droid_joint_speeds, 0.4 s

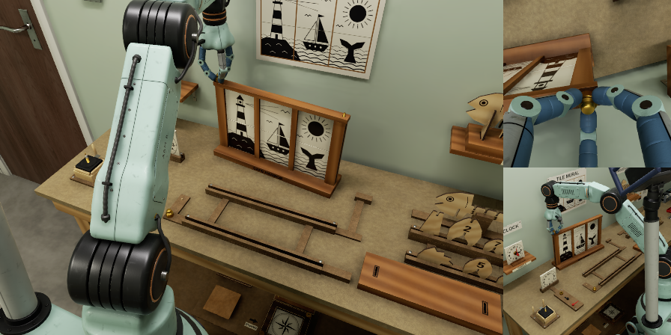R joints -15 32 55 -3 83 -28, 572 154 260, 0 0 -100, 73 69 0, 14, tips 0 -14 146, 14 6 146, -12 9 145. Torso joints 201. Base. Camera -248 -314 754, 68 31 -66, 40 -91 -1

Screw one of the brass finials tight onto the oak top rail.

[0.00, 0.00, 0.00, 0.00, 0.00, 0.00, 0.80, 0.000, -0.046, 0.011, 0.048, 0.020, 0.016, -0.041, 0.031, 0.014, 0.000, 0.000, 0.000, 0.000]
